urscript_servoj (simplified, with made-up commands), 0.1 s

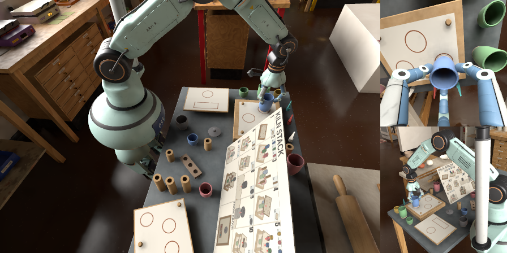R joints -14 46 84 -2 46 -34, 557 141 101, -1 0 -100, 65 76 0, 50, tips 0 -32 146, 29 17 146, -29 17 146. Torso joints 312. Base. Camera 386 -554 705, -18 62 -76, 98 18 -9
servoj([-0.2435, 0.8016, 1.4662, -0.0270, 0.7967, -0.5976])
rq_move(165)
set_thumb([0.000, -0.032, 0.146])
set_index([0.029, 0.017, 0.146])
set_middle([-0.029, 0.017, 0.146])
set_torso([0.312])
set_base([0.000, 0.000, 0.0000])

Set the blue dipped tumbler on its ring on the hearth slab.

servoj([-0.2429, 0.8069, 1.4666, -0.0269, 0.7906, -0.5983])
rq_move(192)
set_thumb([0.000, -0.020, 0.143])
set_index([0.015, 0.009, 0.142])
set_middle([-0.016, 0.007, 0.141])
